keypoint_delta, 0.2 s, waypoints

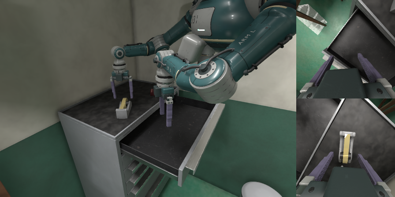R -150 347 779, 0 100 0, -100 0 7, 80. L 53 339 537, 0 100 0, -20 0 98, 80. Camera 1405, -2 43 90, 100 5 0

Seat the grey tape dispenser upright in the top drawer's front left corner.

R500514500492500501508500499 L500500500
